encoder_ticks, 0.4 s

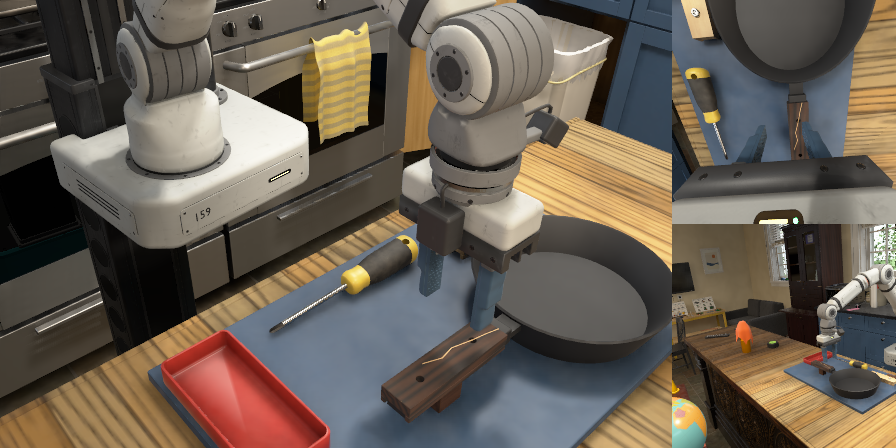R joints 10 34 81 0 65 -95, 657 -100 102, 0 0 -100, 100 -8 0, 50. Torso joints 487. Camera 896 -503 508, -57 59 -58, 72 70 0
2156,2432,2974,2049,2785,969,50,487

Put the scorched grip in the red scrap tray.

2187,2478,2896,2042,2817,939,50,487
